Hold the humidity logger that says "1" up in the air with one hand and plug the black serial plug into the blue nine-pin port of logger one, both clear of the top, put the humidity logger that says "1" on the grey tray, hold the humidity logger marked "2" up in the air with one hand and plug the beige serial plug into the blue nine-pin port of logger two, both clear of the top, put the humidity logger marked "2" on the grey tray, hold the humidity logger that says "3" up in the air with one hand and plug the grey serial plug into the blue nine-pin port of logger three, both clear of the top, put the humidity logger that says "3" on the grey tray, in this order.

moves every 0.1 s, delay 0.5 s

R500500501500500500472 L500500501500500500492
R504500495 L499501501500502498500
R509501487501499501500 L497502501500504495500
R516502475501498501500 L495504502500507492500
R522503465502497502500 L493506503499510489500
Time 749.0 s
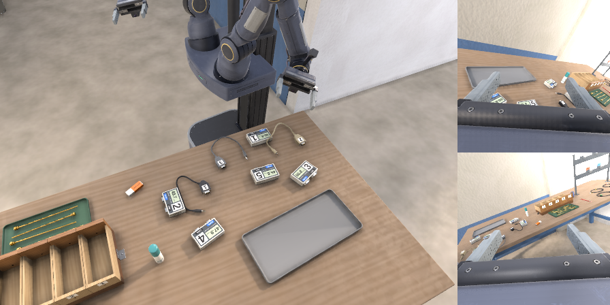C552 R402639526507507401402519494110e440575611 L557655421479507403406471519110e538581465

R527504459502497502500 L492508503499513487500
R530503456502497503500 L491509503500514485500
R529504455502497502500 L491509503500513485500
R528504456503497502500 L491509504500513485500
R528503456503497502500 L491509504500513485500
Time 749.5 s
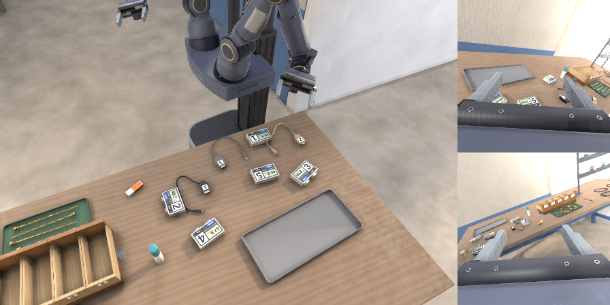C552 R408640517510509401402517492082e438575609 L555657422471509405406481527102e539582464

R529503456502497503500 L491509504500513485500
R530503456502497503500 L491509504499514486500
R529504456502497502500 L492509504500514486500
R529503455502496502500 L492510505500513485500
R528503456502497502500 L492510505500513485500
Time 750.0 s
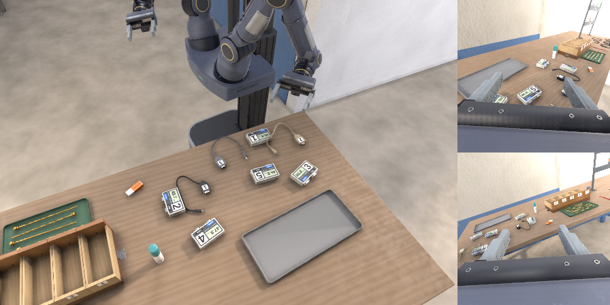C552 R423642493515514402402514487082e432575599 L551662423453519414413506549102e540584463

R528503457502497503500 L492509505500513486500
R529503456502497503500 L493509505500513486500
R528503456502497503500 L493510505499513485500
R528503456502497502500 L493510505499513485500
R528502456502497502500 L493509505500513485500
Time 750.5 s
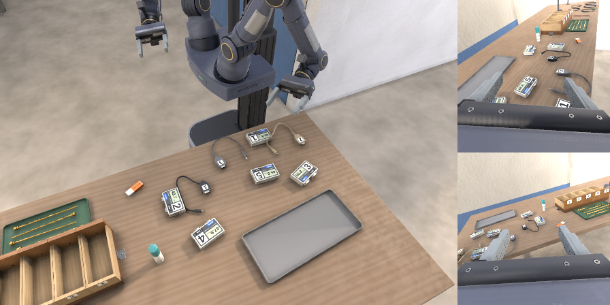C552 R438645470520519404402510481082e428577581 L546667425440533427432527568102e539583463

R528502455502497502500 L493509505500514485500
R529503455502497503500 L494509505500514485500
R529503456502497503500 L494510506500513486500
R528502457502497502500 L494510506500513485500
R525502460502497502500 L495509505500513485500
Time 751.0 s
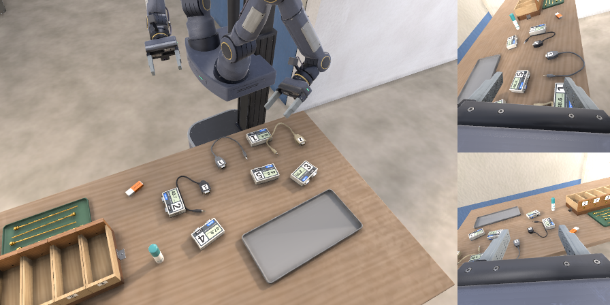C552 R453647446525524406403507476082e431581560 L543673427436549441459542581102e535580465

R520501467 L495509505499513485500
R514500476501499501500 L495509505499513485500
R507499487500499501500 L495509505500513486500
L495509505500514485500
R500499500 L496509505500513485500
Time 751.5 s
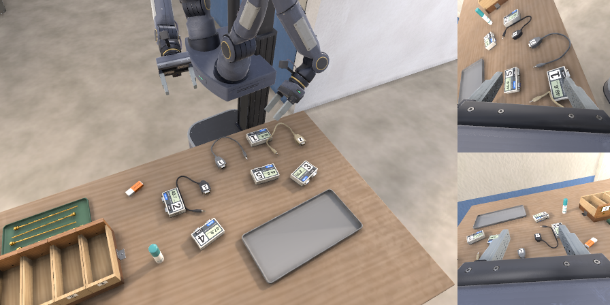C552 R467649424530529409405504470082e436590542 L540678429439566457492549587102e531577469

L496509505500513485500
L496509505500513486500
L496509504499513485500
L496508504499513485500
L496508504500514485500
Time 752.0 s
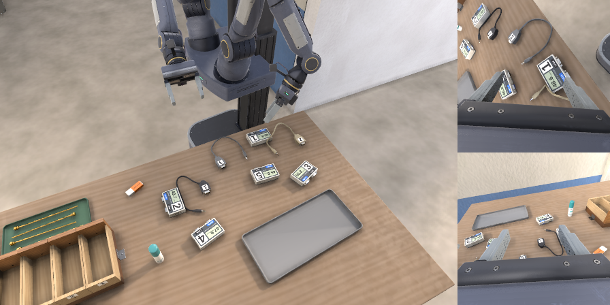C552 R471649417531530410405503469082e436594537 L537683431449581470526548584102e527574475

L497508504500513486500
L497508504500513486500
L497508504499513485500
L497508504499513485500
L497508504500513485500
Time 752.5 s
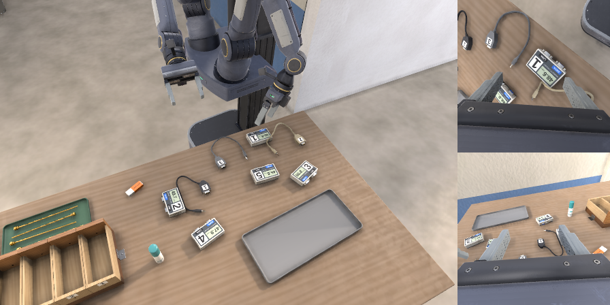C552 R471649417531530410405503469082e436594537 L535688433464591478553539575102e525572480

L497508504500513485500
L497507503500513486500
L497506503500512487500
L498505503499510489500
L499504502499507492500
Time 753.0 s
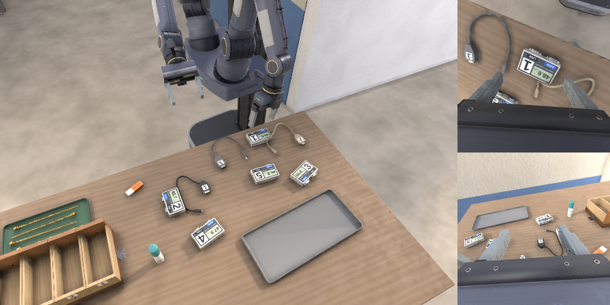C552 R471649417531530410405503469082e436594537 L533693434487598484580520557102e524571485

L499502501500504495500
L500501501500502498500
hold
hold
hold
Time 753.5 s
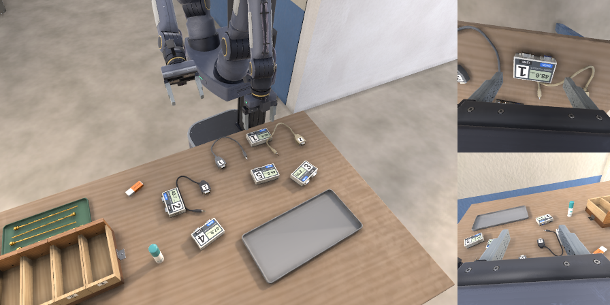C552 R471649417531530410405503469082e436594537 L532696435505599484591502541102e524571484

hold
R501499502 L500498501
R501498503 L500498502
hold
R501499502
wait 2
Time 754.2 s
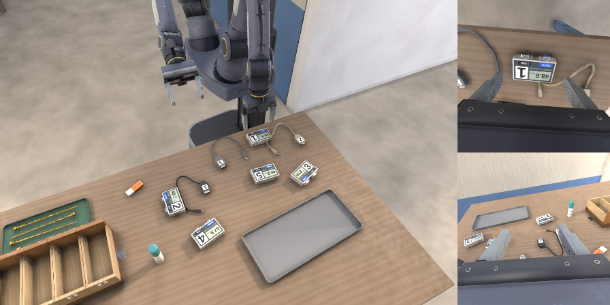C552 R471649417531530410405503469082e436594537 L532697435507599484592500539102e524571484

L501507501
L501515501500501500500
L501521500
L501522500500501499500
L501521500
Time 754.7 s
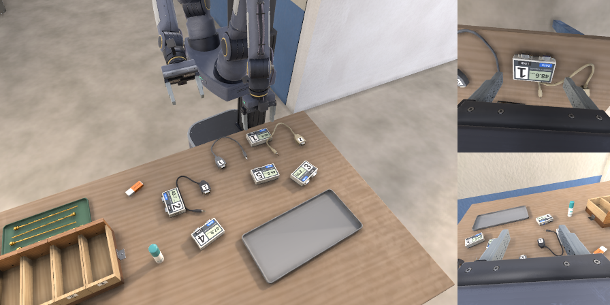C552 R471649417531530410405503469082e437594537 L532696435507599484592500539102e524571484

L501519500
L501516500
L501512501
L500507501
hold
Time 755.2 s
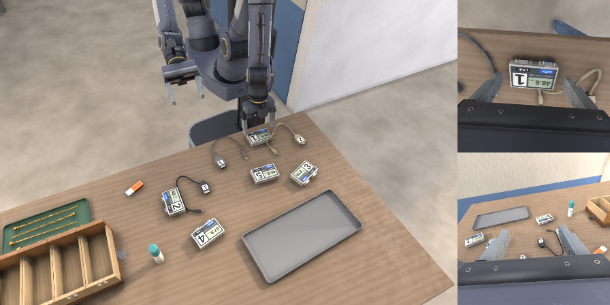C552 R471649417531530410405503469082e437594537 L532706435507599484593499538102e528576472

hold
L501499501500500501460
L500499501500500501460
L501499501500500500460
L500499501
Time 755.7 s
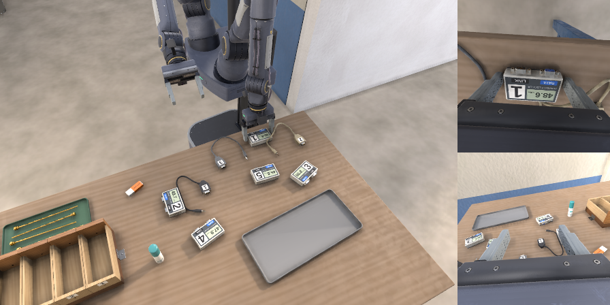C552 R471649417531530410405503469082e437594537 L532712434507598484593499538102e528579464

L500499501499500500460
L500499501499500500490
L500499501500500500490
L500499501500500500490
hold
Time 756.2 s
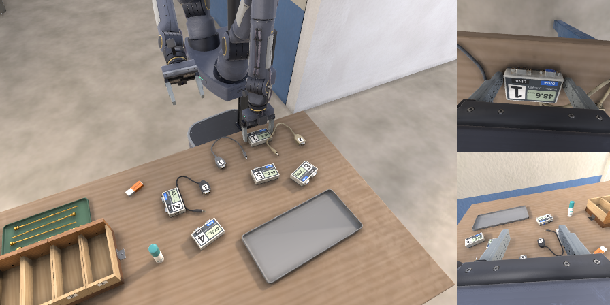C552 R471649417531530410405503469082e437594537 L532712434507599484593500538092e529579465

hold
hold
hold
L500489502
L499477501500501500500
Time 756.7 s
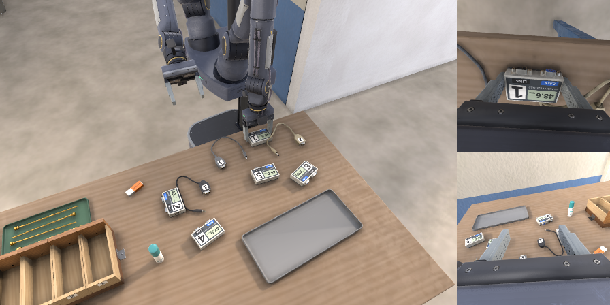C552 R471649417531530410405503469082e437594537 L532712434507598484593500538089e528579465

L495465497500505500500
L489461491500511500500
L484466484500516501500
L482475480501518501500
L482481477501519501500
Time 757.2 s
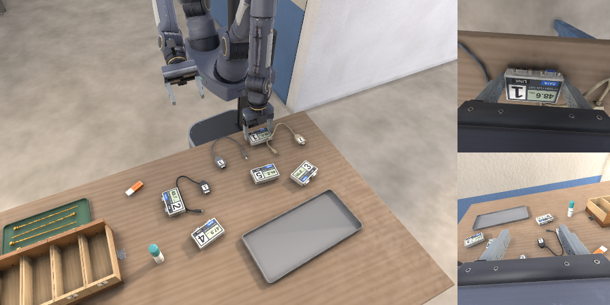C552 R471649417531530410405503469082e437594537 L532709434507598484593500538089e529578466

L482482477500519500500
L482482479500519500500
L482482478500519501500
L482482478501519501500
L482482478501519501500
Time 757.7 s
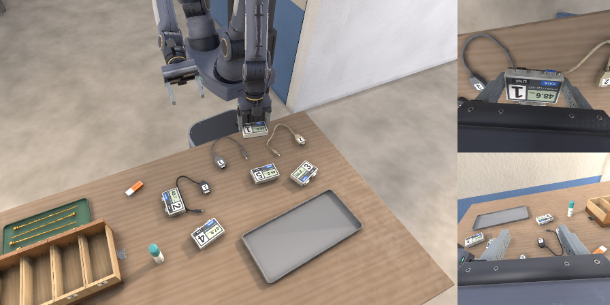C552 R471649417531530410405503469082e437594537 L524693426502599484599500512089e524572482

L481482480500519500500
L481482481500519500500
L481482482500519501500
L481482483500519501500
L480482484500519501500
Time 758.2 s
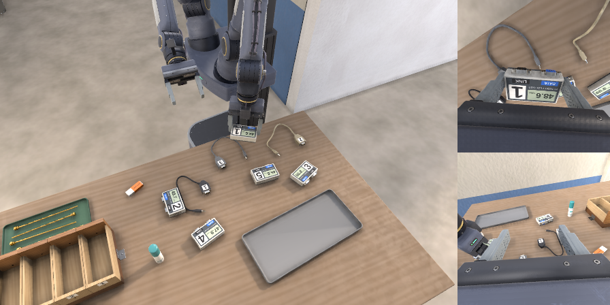C552 R471649417531530410405503469082e437594537 L515684414496599486597501478089e526573479

L479481485500519500500
L479482486501519500500
L479482487501519500500
L478482488500519501500
R501499500 L478482490500519501500e504507486
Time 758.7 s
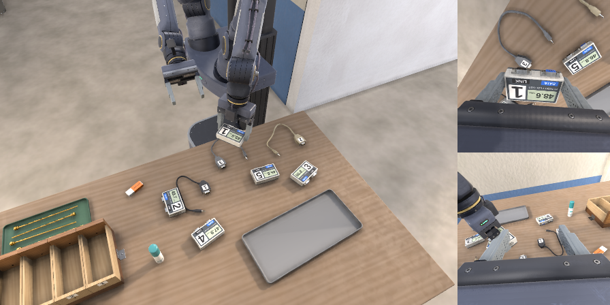C552 R471649417531530410405503469082e437594537 L505675404491599489584502446089e526574475

R503501495 L478482490500519501500
R505504488 L479483490500518501500
R508506482 L478482490500518501500
R508506479 L481484492501516500500
R507505482 L485488494501512500500
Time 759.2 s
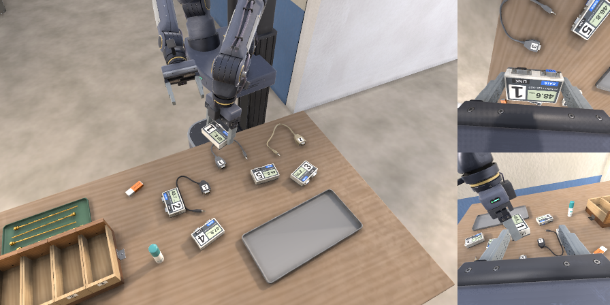C552 R471649417531530410405503469082e437594537 L493666397487599494561503420089e527577468

R505504487 L490491497500508500500
L495494500499505501500
R501499500 L499497501
L501499501500500500500
hold
